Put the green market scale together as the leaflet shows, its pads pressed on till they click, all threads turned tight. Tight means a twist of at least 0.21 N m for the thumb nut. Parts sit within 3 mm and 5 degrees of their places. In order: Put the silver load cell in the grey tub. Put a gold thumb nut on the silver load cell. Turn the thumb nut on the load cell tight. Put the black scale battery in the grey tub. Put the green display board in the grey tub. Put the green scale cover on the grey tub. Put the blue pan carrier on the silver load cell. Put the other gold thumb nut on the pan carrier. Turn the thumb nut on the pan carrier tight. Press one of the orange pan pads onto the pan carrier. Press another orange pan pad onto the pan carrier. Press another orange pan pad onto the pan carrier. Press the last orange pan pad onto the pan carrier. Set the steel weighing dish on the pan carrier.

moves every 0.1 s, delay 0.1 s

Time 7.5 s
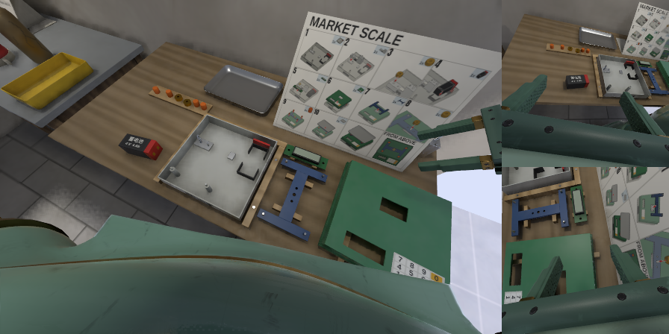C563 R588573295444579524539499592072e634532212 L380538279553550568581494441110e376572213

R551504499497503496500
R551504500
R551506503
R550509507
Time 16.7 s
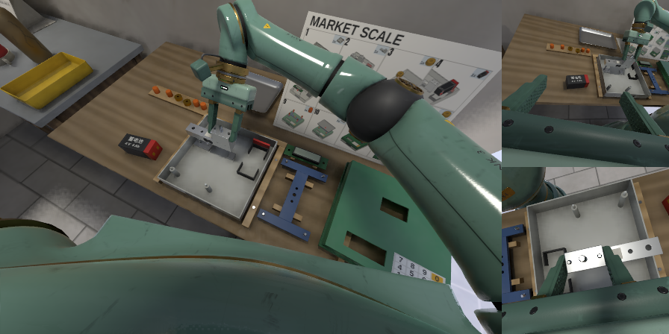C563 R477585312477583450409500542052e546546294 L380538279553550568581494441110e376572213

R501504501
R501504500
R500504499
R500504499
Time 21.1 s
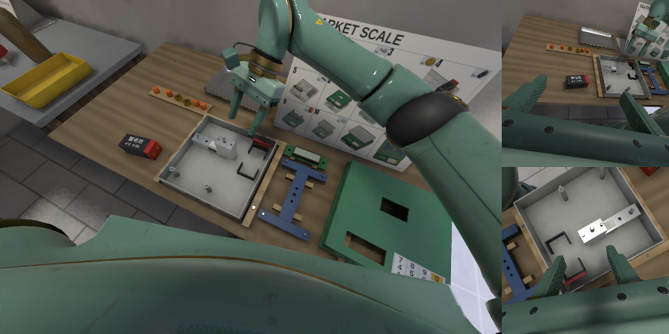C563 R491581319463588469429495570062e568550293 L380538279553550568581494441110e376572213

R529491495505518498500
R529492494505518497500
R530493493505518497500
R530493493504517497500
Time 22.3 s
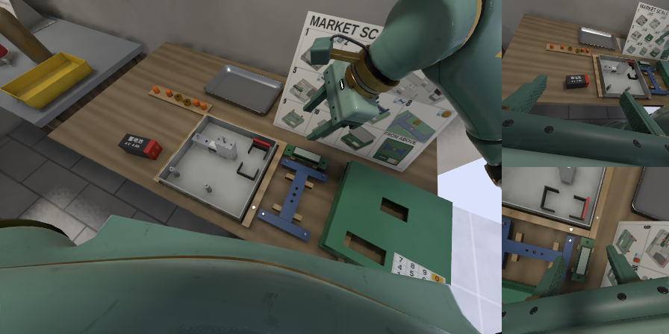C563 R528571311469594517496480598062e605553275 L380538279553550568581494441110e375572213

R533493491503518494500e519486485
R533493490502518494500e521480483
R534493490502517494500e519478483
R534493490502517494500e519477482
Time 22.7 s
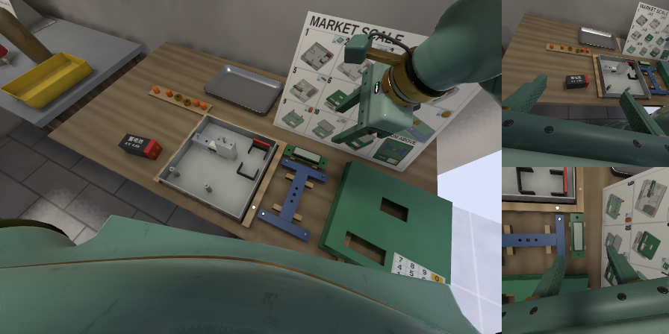C563 R544567308484594530523474594062e614547268 L380538279553550568581494441110e376572213

R532494491501517494500e516478483
R528494492500515495500e513482485
R523495492500512496500e510485487
R516497495500508497500e507488491
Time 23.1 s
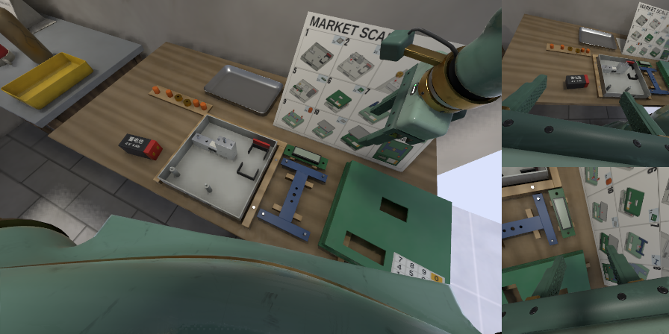C563 R558565304499594534543470585062e621539261 L380538279553550568581494441110e376572213

R509498497500505498500e504490495
R504500498
hold
hold
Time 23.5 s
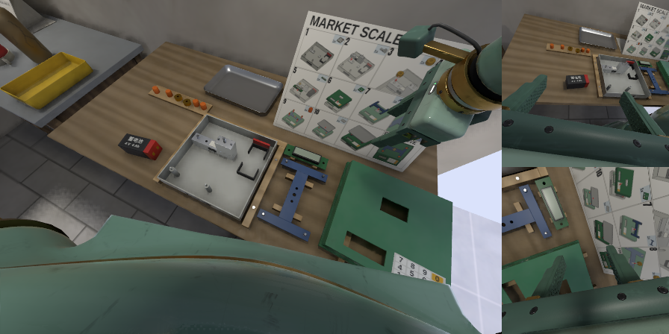C563 R562563302505594533549469581062e623535258 L380538279553550568581494441110e375572213

R500500500
R500496499e500490497 L500496499e501491489
R500488499501500499500e500478494 L500489498e501478479
R500479498e500469491 L500481497501500500500e500469476
R500474498e499466491 L500476498e498466479
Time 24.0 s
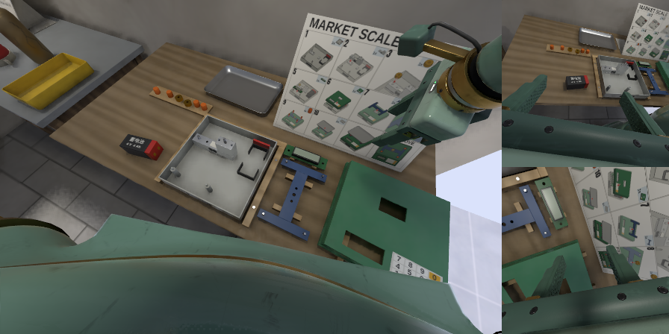C563 R563563303506594534549468581062e623532257 L380538280553550568581494441110e376570210

R500473500e499467492 L500473499e496465484
R500475500e499470492 L500475500e496468488
R500478500e499472493 L500477500e497471489
R500479500e499474493 L500479500e497473490
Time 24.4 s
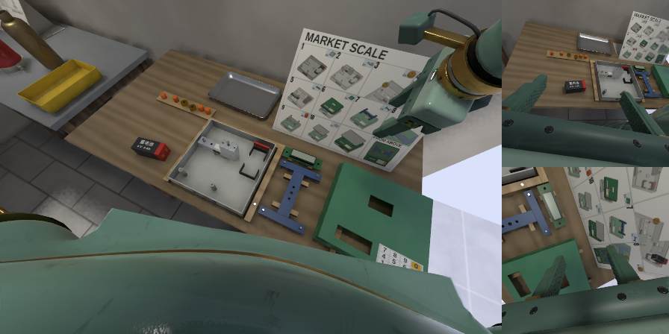C563 R563562307506594534549468581062e624528258 L381537284553550568581495441110e375566207

R500481500e499476494 L500481500e498475491
R500481500e499476494 L500481501e498474491
R500484500e499477494 L500484501e499474490
R500490501e499482495 L500489500500500500500e500478490
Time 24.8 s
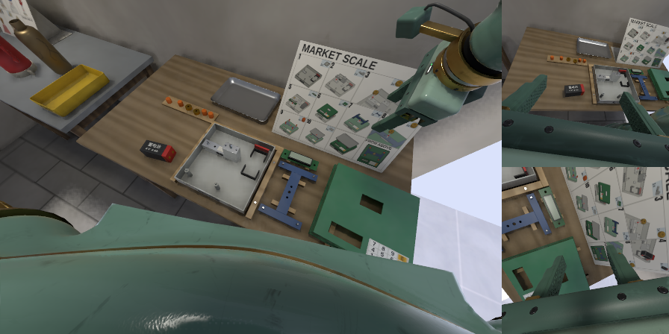C563 R564562310506594534549468581062e623525259 L382537287553550568581495441110e374562206

R500498501499500501500e500491497 L500496500e501488493
hold
R500501500500500500500
L500500500
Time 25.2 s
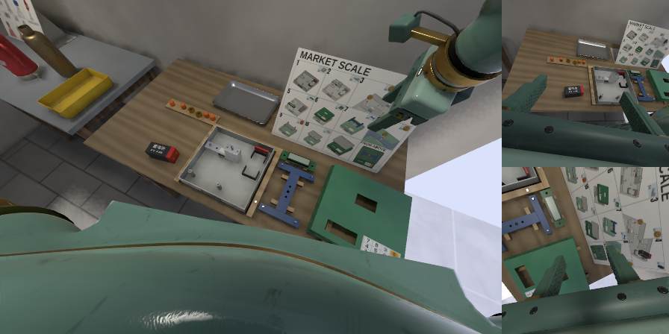C563 R564564313505594533549469581062e624527260 L382539290553550568581495441110e375562206

hold
hold
B499503497
B497508493
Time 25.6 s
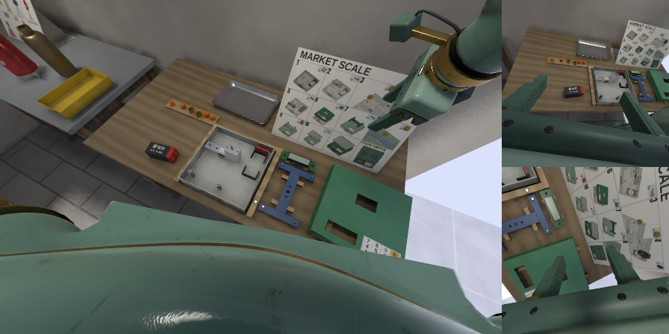C563 R564564313506594534549468581062e624526260 L382539289553550568581495441110e375562206

B494513489
B492517485
B491521481
B490526477
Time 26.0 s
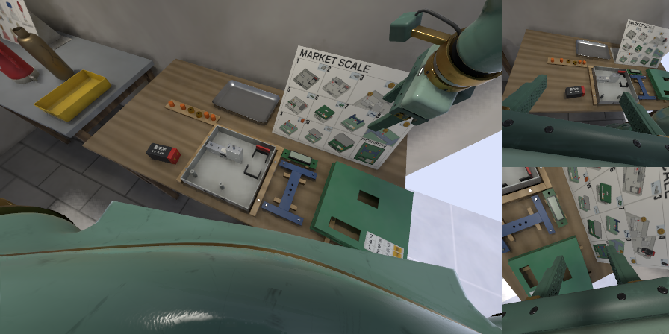C563 R564564313505594534549468581062e623526259 L382539289553550568581495441110e374562206

L500501500 B488530474
B486533471
B485536469
B484538466
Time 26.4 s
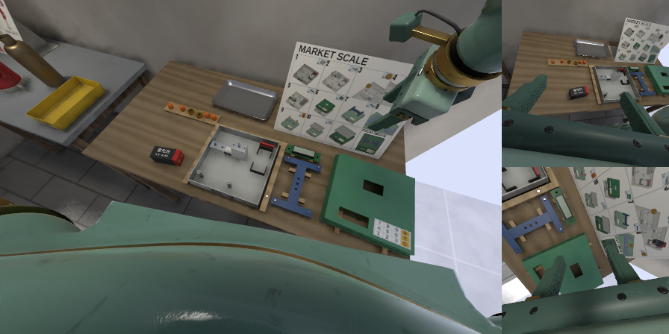C563 R564564313505594534549468581062e624526260 L382539289553550568581495441110e375562205

B484540464
B483542463
B482544463
B482544462
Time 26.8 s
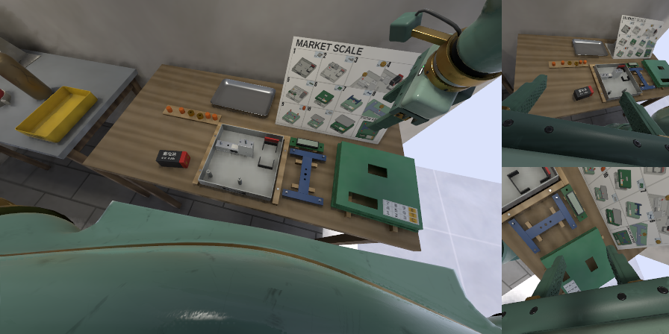C563 R564564313505594534549468581062e622526258 L382539289553550568581495441110e372562207

B483544461
B483543462
B483542463
B483541465
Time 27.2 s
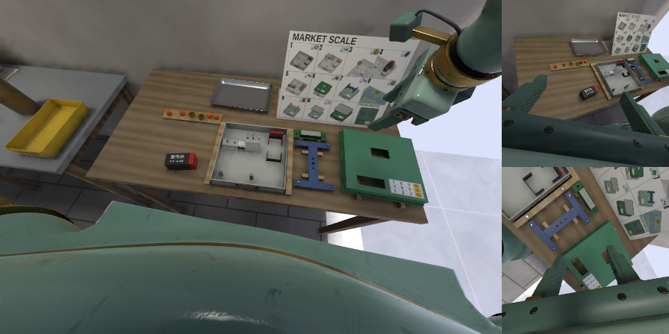C563 R564564313505594534549468581062e624526260 L382539289553550568581495441110e375562205

B484539466
B485536468
B487533471
B488530474
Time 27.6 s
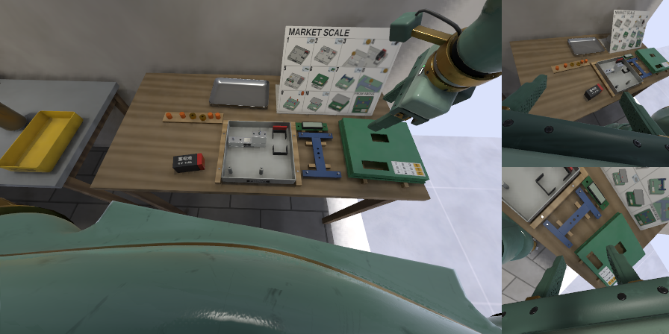C563 R564564313506594534549468581062e622526258 L382539289553550568581495441110e373562207

B489526478
B491521481
B493517485
B494513489
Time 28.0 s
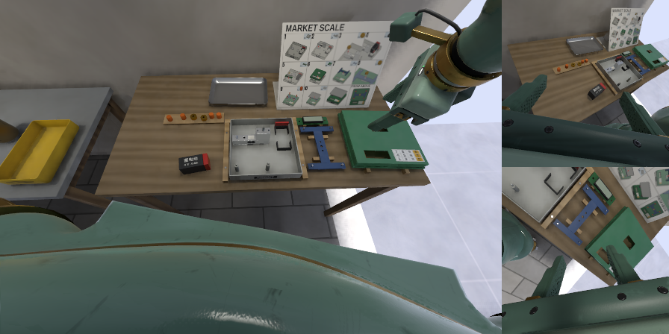C563 R564564313506594534549468581062e624526260 L382539289553550568581495441110e376562206

B496508493
hold
hold
hold
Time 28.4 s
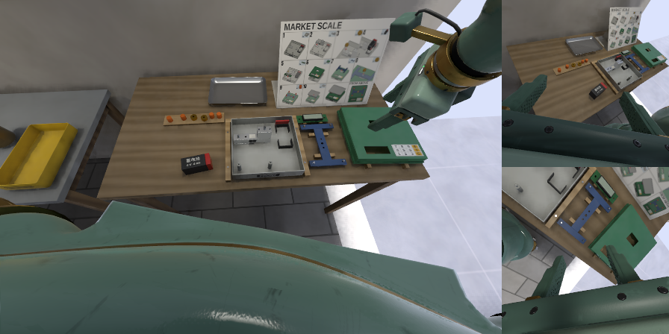C563 R564564313506594534549468581062e624526260 L382539289553550568581495441110e376562206

hold
hold
hold
hold
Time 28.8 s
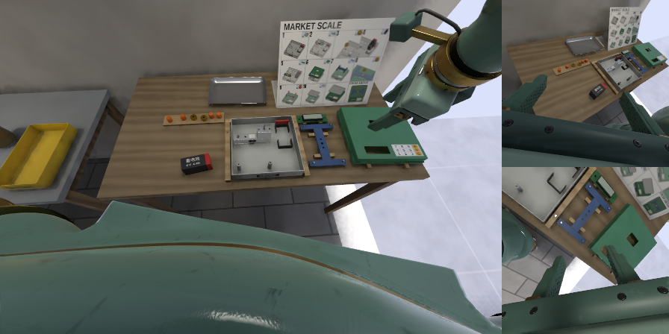C563 R564564313506594534549468581062e624526260 L382539289553550568581495441110e375562206

hold
L500502500500500499500
L499504502499499498500
L498506504498498495500
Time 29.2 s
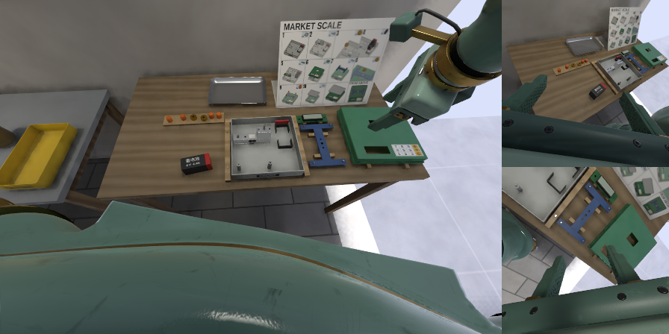C563 R564564313505594534549468581062e624526260 L382539289553550568581495441110e375562206

L498509506497498493500e500508508
L498513509495497490500e501512510
L498516512494496488500e502514511
L499520514493496486500e502514512
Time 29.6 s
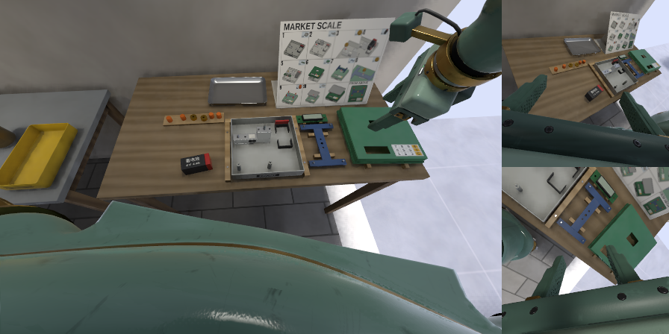C563 R564564313505594534549468581062e624526260 L381542292556547568581483444110e375566208

L501523517491496484500e503517515
L504526521489496482500e503519519
L506528524488497481500e504520522
L510531526486497480500e505521524
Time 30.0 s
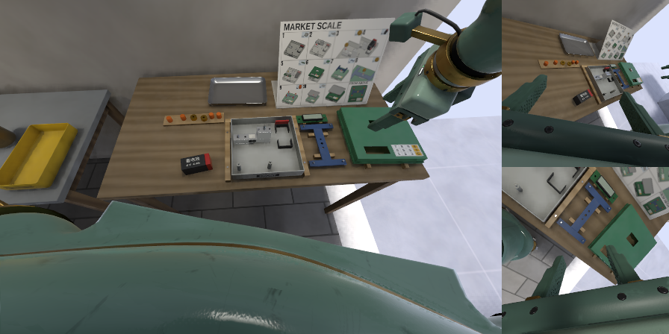C563 R564564313506594534549468581062e624526260 L382552300563542566577458453110e377573214

L515533529484498480500e506520527
L521534533482499480500e507520530
L527534535480500481500e508519533
L533535537478501482500e510519536
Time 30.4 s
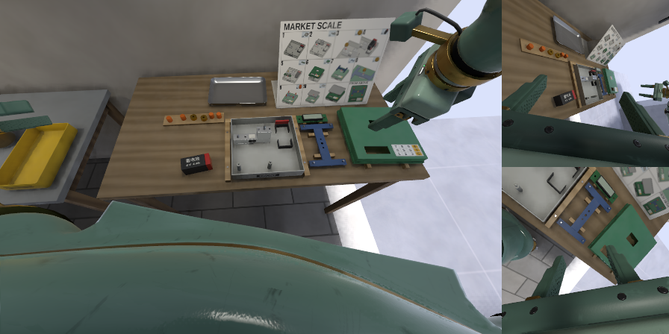C563 R564564313506594534549468581062e624526260 L388565312573535558560427468110e379581226

L539534537476502483500e511517538
L545532537475503485500e512514540
L550530536474504488500e513511542
L555528534473504491500e514508543
